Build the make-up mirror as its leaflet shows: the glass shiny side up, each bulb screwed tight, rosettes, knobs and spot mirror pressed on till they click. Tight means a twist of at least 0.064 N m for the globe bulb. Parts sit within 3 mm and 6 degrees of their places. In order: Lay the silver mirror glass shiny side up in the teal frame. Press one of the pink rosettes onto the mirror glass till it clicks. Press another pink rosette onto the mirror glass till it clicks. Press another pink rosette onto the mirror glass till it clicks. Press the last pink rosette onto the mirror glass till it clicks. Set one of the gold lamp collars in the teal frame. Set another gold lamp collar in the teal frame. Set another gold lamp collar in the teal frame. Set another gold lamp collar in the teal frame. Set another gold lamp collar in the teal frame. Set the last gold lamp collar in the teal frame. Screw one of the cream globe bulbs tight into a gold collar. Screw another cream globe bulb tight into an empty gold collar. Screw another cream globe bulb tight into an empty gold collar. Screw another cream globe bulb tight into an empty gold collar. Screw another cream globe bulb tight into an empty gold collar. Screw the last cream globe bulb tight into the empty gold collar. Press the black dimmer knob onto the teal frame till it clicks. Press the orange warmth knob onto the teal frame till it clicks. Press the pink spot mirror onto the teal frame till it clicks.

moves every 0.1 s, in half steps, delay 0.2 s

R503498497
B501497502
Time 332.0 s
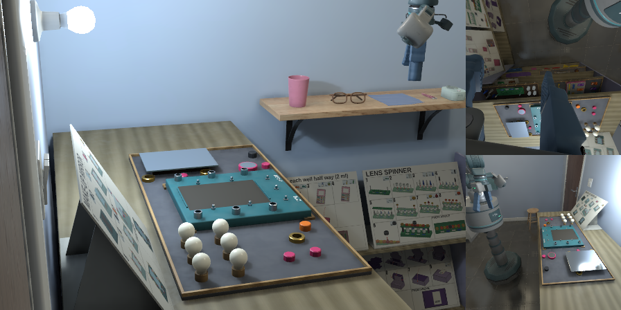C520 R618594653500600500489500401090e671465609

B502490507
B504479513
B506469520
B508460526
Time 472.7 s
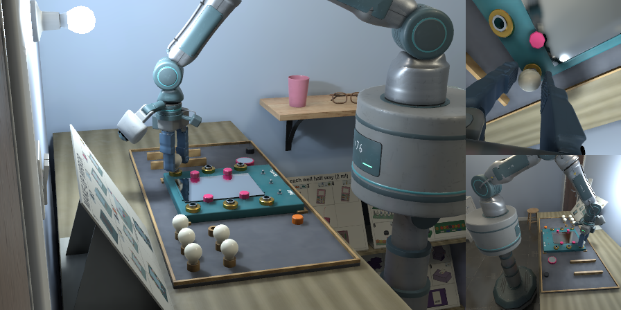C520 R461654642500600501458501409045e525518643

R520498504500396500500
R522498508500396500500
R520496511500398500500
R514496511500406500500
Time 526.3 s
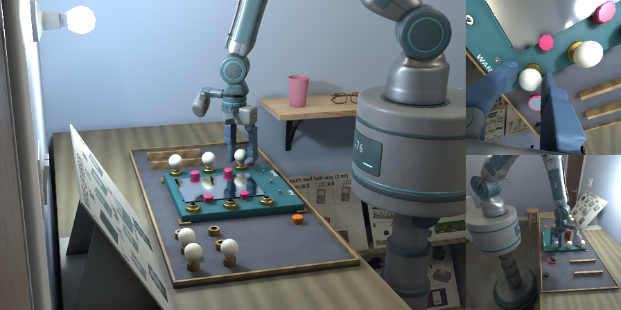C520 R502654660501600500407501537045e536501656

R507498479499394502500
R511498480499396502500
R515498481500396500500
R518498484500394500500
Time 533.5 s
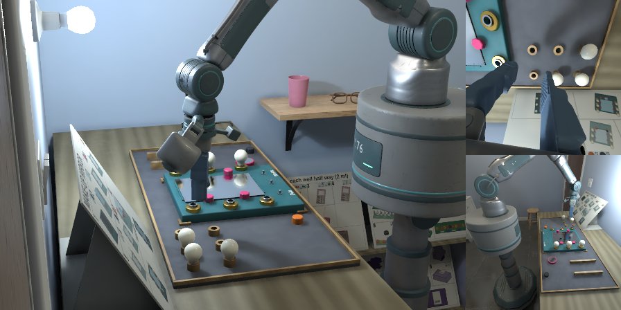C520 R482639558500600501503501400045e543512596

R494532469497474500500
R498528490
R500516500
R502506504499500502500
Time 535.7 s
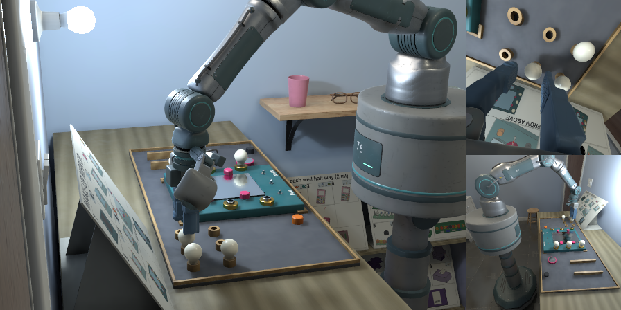C520 R479651545500600500539500408045e540527589

R501526506
R501512506
R499504504500500500484
hold
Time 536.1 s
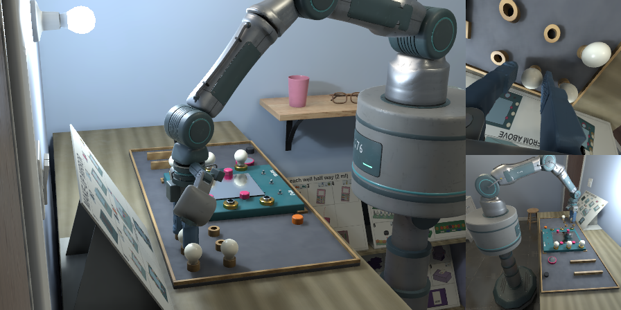C520 R479659545500600501539500408045e538533588

hold
hold
R503494503
R503482503
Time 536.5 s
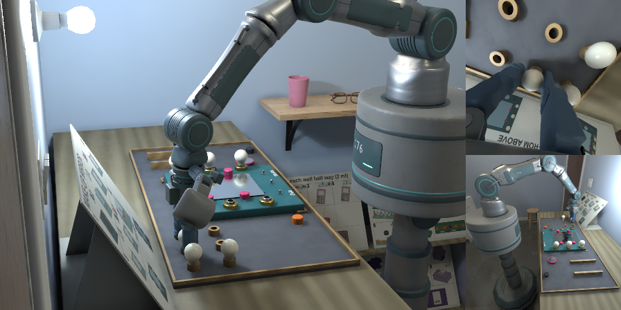C520 R478660545500600501539500408033e538534588

R502468504
R507448511499490502500
R516438521500474500500
R529444540500448500500
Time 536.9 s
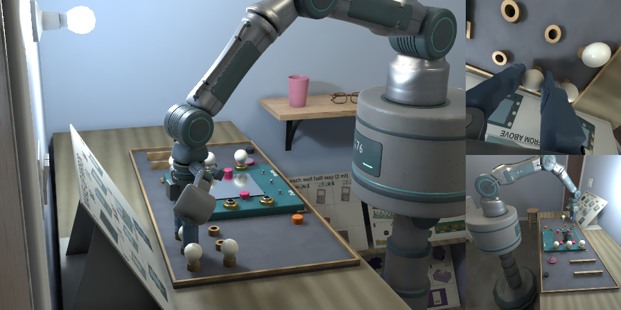C520 R478657545500600501539500408033e539531588

R541460557501424498500
R549472572501408498500
R553478577501398498500
R556484577503396500500
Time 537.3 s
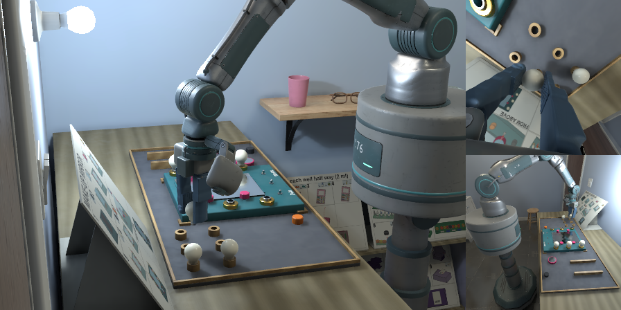C520 R484646553499600500570500429033e542516593

R557490578503396500500
R557494578504394498500
R554496579504394498500
R554500579501396498500
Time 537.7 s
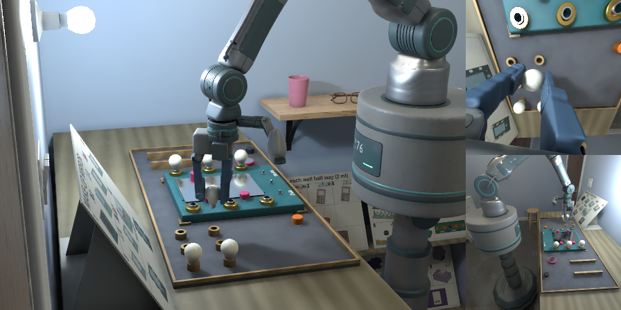C520 R496643569499600499600501499033e547503601

R556506580501396498500
R556508580503394500500
R556510577503396500500
R552514572503402500500
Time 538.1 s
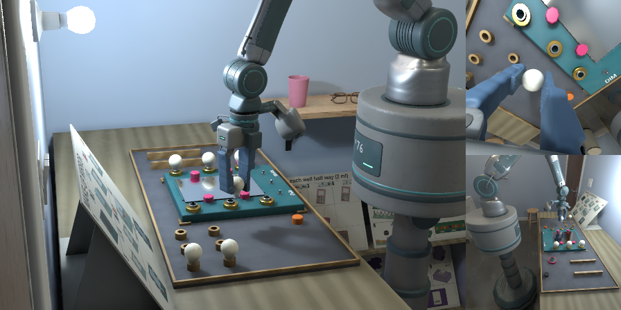C520 R508643586500600499570501571033e549495608

R546516564503412500500
R534514546503436500500
R521510528502462501500
R511504512500482500500
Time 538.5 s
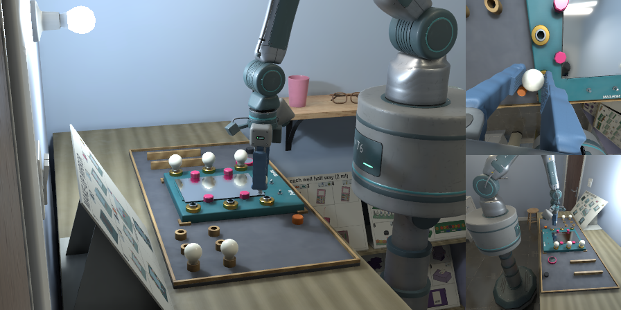C520 R519647602500600500504500600033e548493615

hold
hold
hold
hold
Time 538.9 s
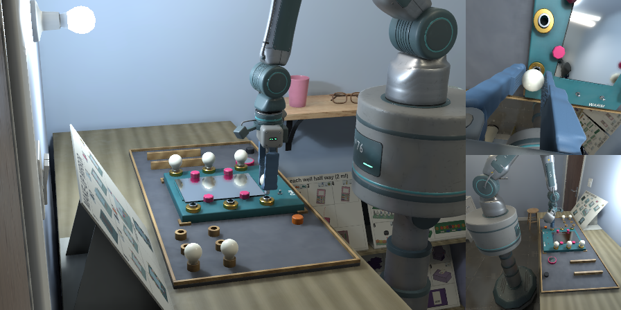C520 R521648605500600500486500599033e548493616

hold
R503498500
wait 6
R502500501
R502504504
R501508506
R502510504
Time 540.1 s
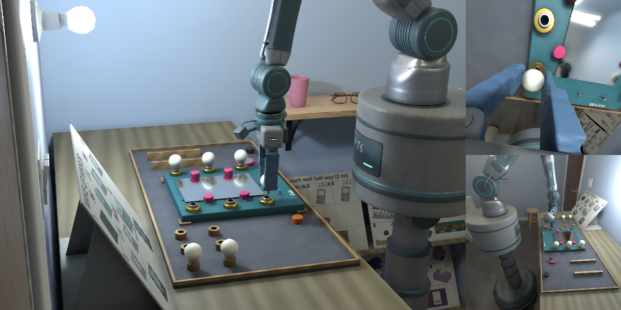C520 R521649605500600500486500599033e548493616

R502508501
R502508501
R502510501
R502510501
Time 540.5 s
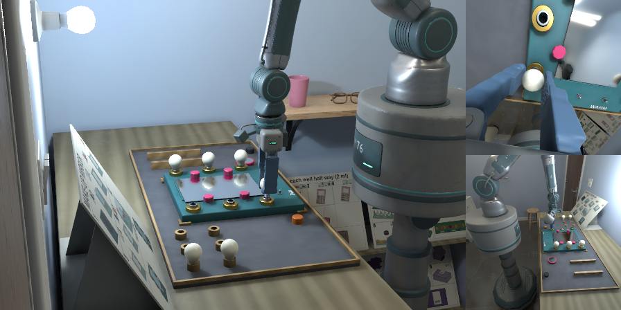C520 R521651606500600500486500599033e546495616

hold
R502498501
hold
hold
hold
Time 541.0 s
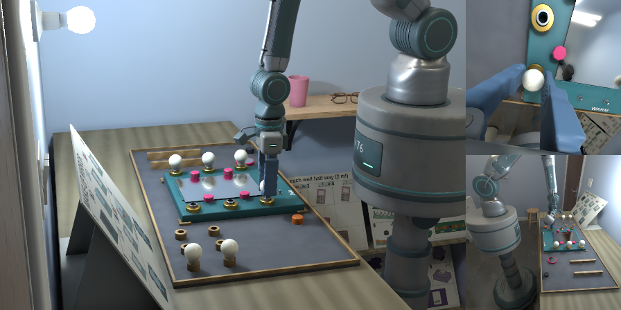C520 R521652606500600500486500599032e545496615

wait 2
R507498501500530500500
R512500502500562500500
R514500499501586498500
R517500496500604497500
R515500491498612499500
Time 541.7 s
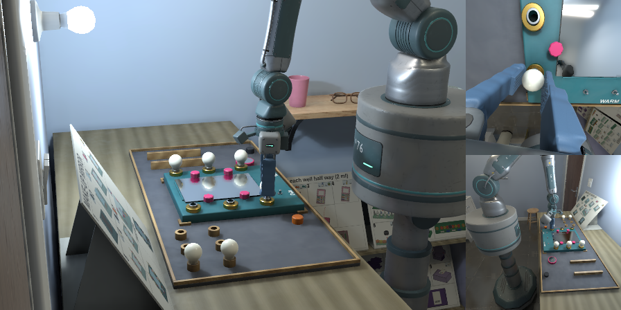C520 R522652606499600500509500600032e545496615

R513500490498612499500
R510500488498612499500
R507500485498614499500
R503500484497614500500
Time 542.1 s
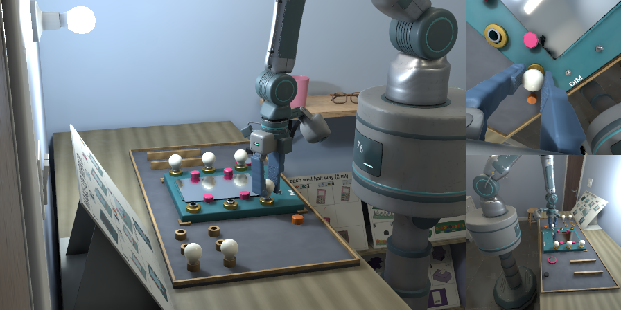C520 R525652604500600501579499561032e546496613

R500500484499614502500
R496500486499614502500
R493500486497614500500
R490500490497614500500
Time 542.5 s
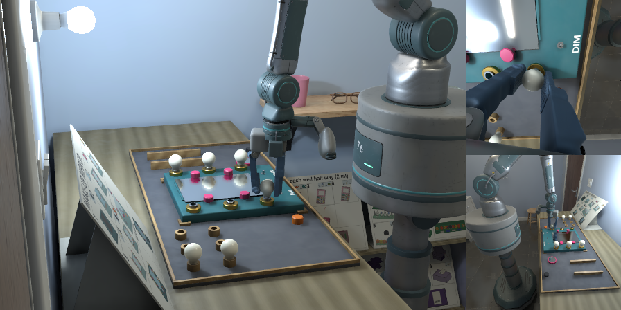C520 R526653600500600501598500480032e547496610

R488500493499614502500
R485500496499614502500
R486500499499614502500
R485500503499614502500
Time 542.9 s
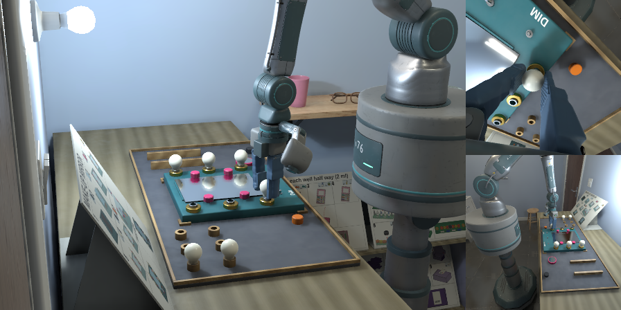C520 R524653598501600501548501412032e547497609

R485500506499614502500
R487500510500612503500
R489500514500612503500
R492500516500614503500
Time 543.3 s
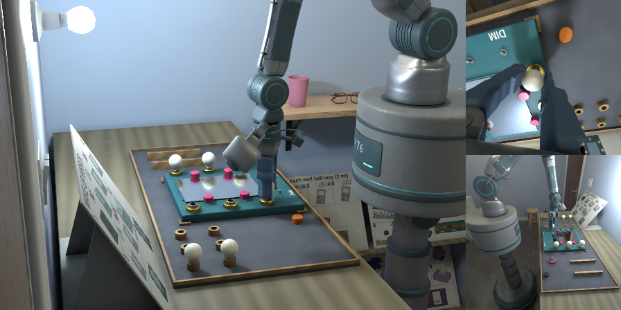C520 R520653597502600500464501407032e546498610

R493500518502614501500
R498500519502614501500
R502500520502614501500
R506500518500612500500
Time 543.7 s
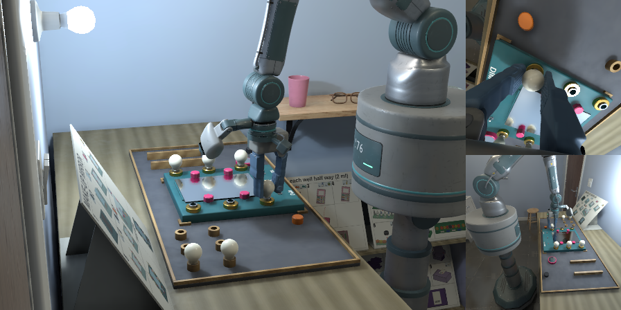C520 R518653600501600500406501467032e545498612

R509500518500608500500
R510500513503594500500
R510500510503572500513
R508500506501540498500
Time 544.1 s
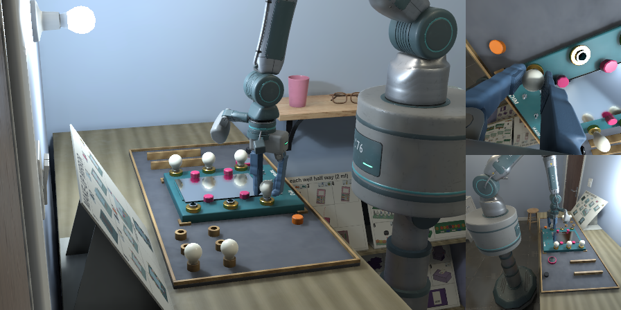C520 R518653603500600499413501549032e544498615

hold
hold
R500498500
R496498502500488500500
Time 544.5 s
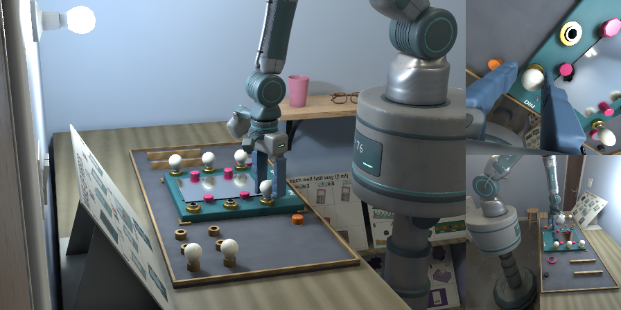C520 R519653605501600500435500576045e544497615

R493498502500472500500
R491498498500442500500
R490498490500412500500
R493498484499398502500
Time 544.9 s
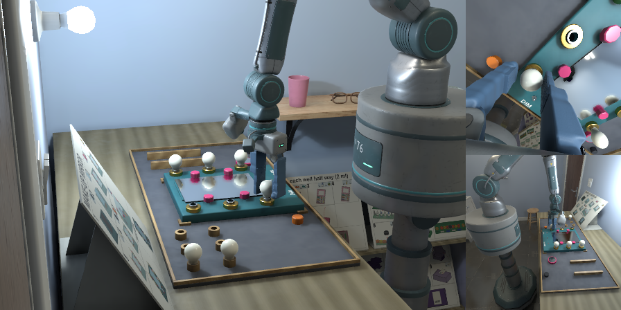C520 R518653605501600500428501569045e544498615

R495496481499396502500
R501496480500396500500
R505498481500396500500
R510498482499396502500
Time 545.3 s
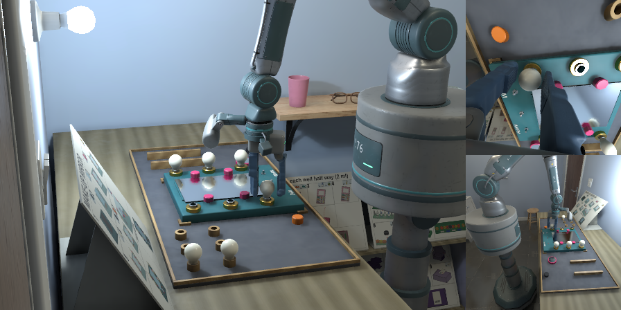C520 R516653602501600500400501504045e544499613

R513498485499396502500
R516498487500396500500
R519498490498396499500
R521496494498396499500
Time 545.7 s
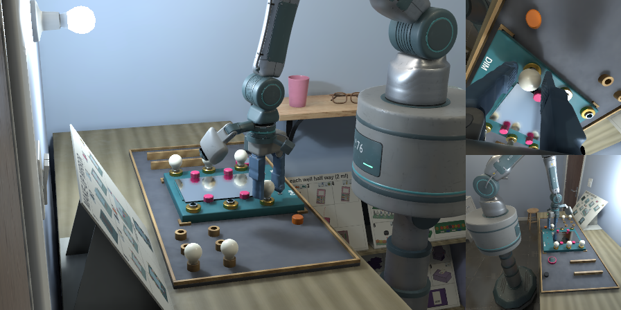C520 R518653598500600501427501431045e545499610

R521496499500396500500
R522498502500396500500
R522498505498396499500
R519498508498396499500
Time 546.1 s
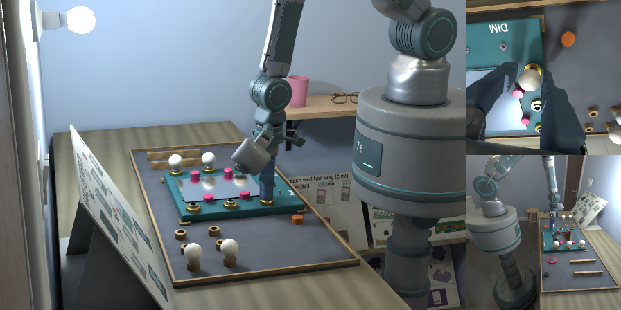C520 R522653596500600501499501400045e547498608

R518498512500396500500
R517498517500396500500
R513498519501396498500
R505498519501404498500
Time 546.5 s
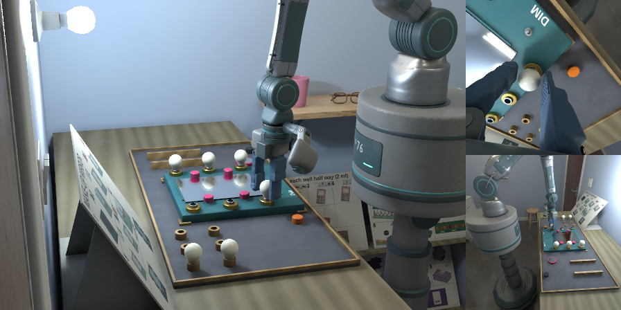C520 R526653597500600500570500429045e548497608

R500498516500418500484
R497498510500452500500
R495498506500484500500
hold
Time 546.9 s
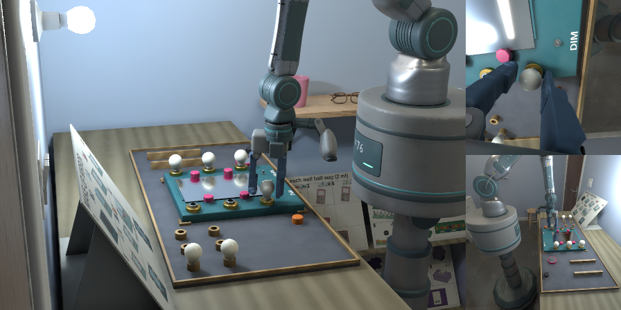C520 R527653601500600500600500493045e547496611

hold
hold
R500498497500528500500
R499498494500556500500
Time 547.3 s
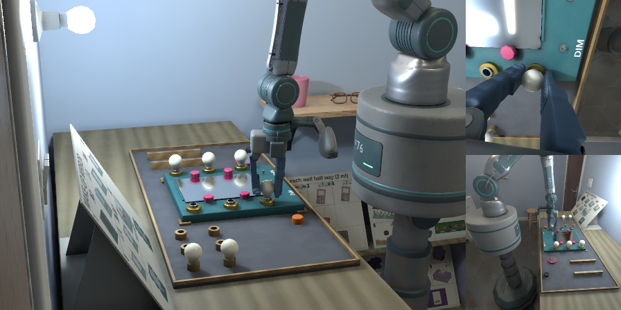C520 R526653601500600500600500500032e546496611

R498498490500580500500
R496498489500596500500
R492498491499604502500
R489498491499604502500
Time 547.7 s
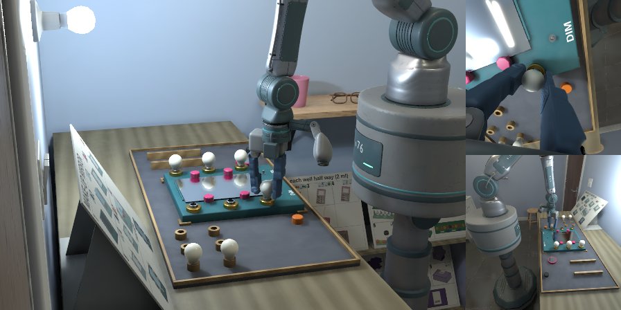C520 R526653599501600501589500455032e547497610

R488498495499604502500
R487498497499604502500
R487498500499604502500
R486498504500604503500
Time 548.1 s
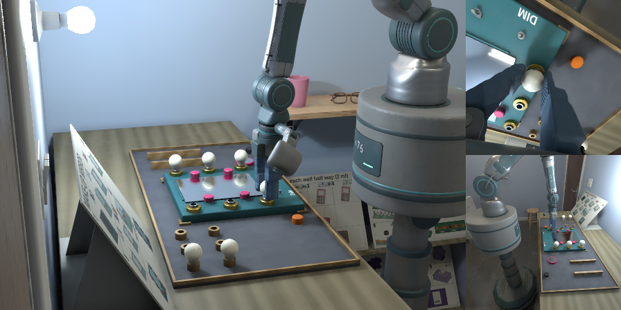C520 R523653597501600501531500405032e547498609

R486498507500604503500
R488498508500604503500
R490498512502604501500
R491498514502604501500
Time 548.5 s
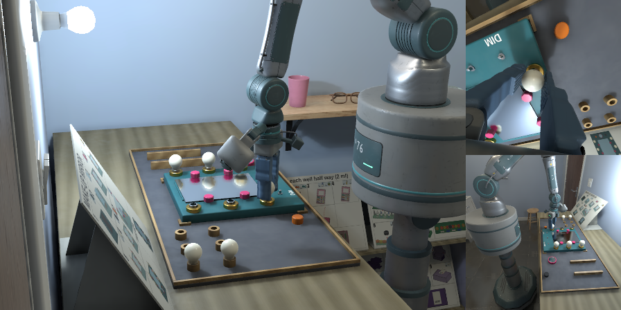C520 R520654598501600500454501411032e545498610

R494498516502602501500
R497498516502602501500
R500498518502604501500
R502498517502600501500
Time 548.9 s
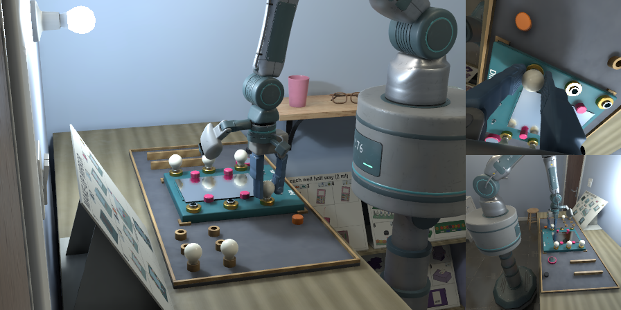C520 R518654600501600500404501470032e544499612

R504498514500586500500
R505498512500566500513
R504498508502536501500
R502498504503510500500
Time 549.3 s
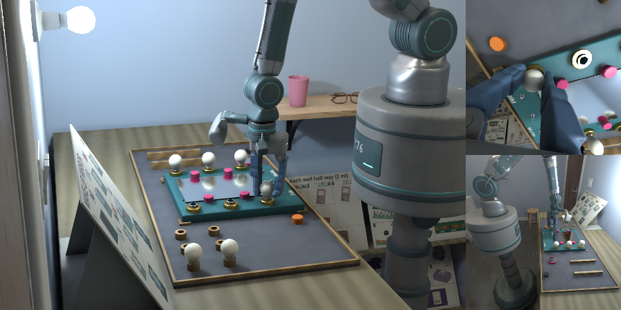C520 R518654603500600499408501539032e544498614

hold
hold
R497498500500488500500
R493498499500472500500
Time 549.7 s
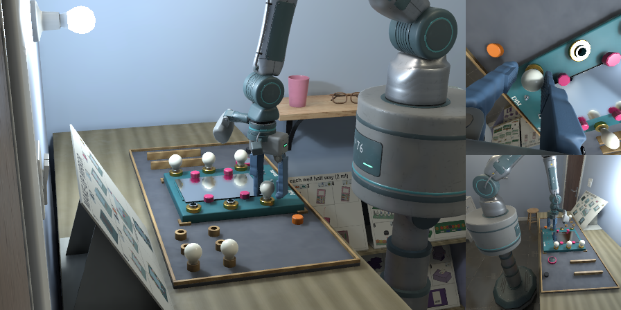C520 R518654604501600500412500548045e544498614

R492498494500440500500
R493496486500410500500
R500496482500396500500
R505498481499394502500
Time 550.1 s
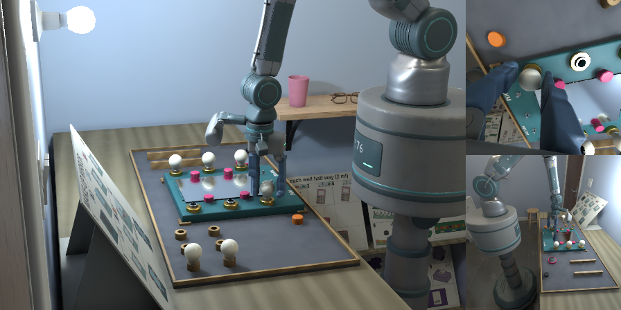C520 R516654602501600501401501517045e543499614

R510498482497394500500
R513498485500396500500
R514498486500396500500
R519498487498394499500
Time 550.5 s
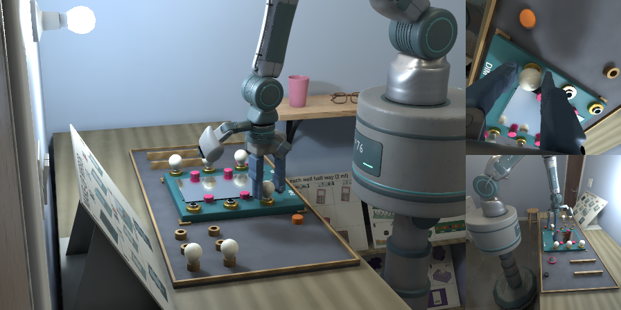C520 R517654598501600500420501441045e544499611

R521498494498394499500
R523496498500396500500
R523496501500396500500
R522498505498394499500
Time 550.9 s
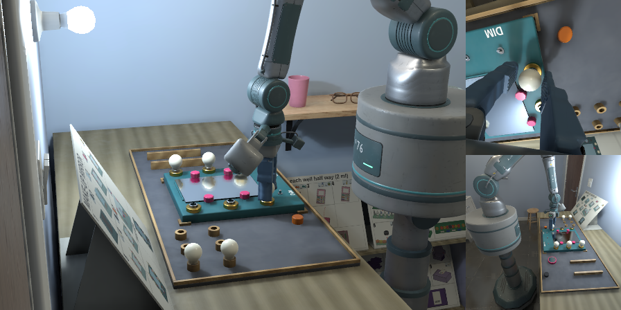C520 R521654596501600501487501401045e546499609

R518498510498394499500
R517498514500396500500
R517498517500396500500
R513498519500396500500
